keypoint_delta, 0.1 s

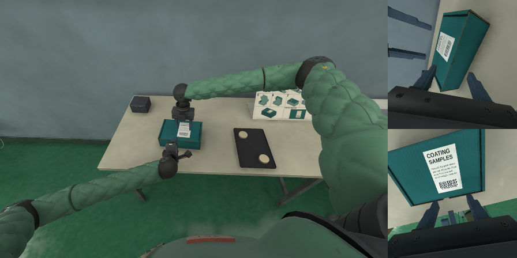R -54 614 555, -1 99 -12, 99 0 -11, 62. L -95 663 469, 6 48 87, 5 87 -49, 69. Base. Head -12 48. Camera 1552, 0 75 66, 100 0 0

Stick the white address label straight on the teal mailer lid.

R509455491476500507525501502 L468453504503529469479516502 B500500500
